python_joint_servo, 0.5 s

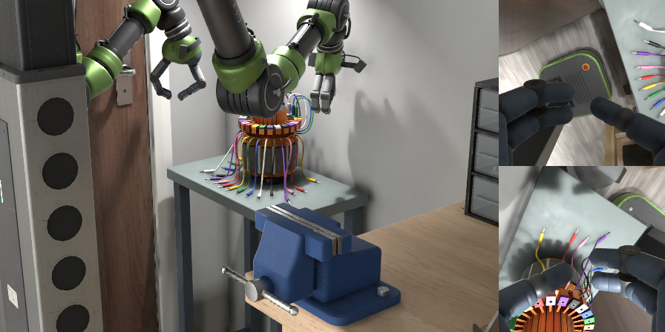R joints -24 24 89 9 -84 170, 573 20 189, -17 -6 -98, -79 -59 17, 14, tips 0 -16 129, 12 15 131, -12 15 131. L joints 16 -15 140 21 -103 145, 334 273 209, -18 8 -98, 86 -47 -19, 13, tips 0 16 130, 12 -14 131, -12 -14 131. Torso joints 665. Base. Camera -619 -1353 672, 55 77 -32, 81 -59 -1
right.servo_j([-0.422, 0.424, 1.553, 0.151, -1.470, 2.970])
right.gripper.move(0.014)
right.move_thumb(0.000, -0.016, 0.129)
right.move_index(0.012, 0.015, 0.131)
right.move_middle(-0.012, 0.015, 0.131)
left.servo_j([0.280, -0.264, 2.452, 0.363, -1.802, 2.524])
left.gripper.move(0.013)
left.move_thumb(0.000, 0.016, 0.130)
left.move_index(0.012, -0.014, 0.131)
left.move_middle(-0.012, -0.014, 0.131)
torso.move(0.665)
base.move(0.000, 0.000, 0.000)

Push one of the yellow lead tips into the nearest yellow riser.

right.servo_j([-0.486, 0.359, 1.615, 0.175, -1.456, 2.464])
right.move_thumb(0.000, -0.016, 0.130)
left.move_index(0.012, -0.015, 0.131)
left.move_middle(-0.012, -0.015, 0.131)
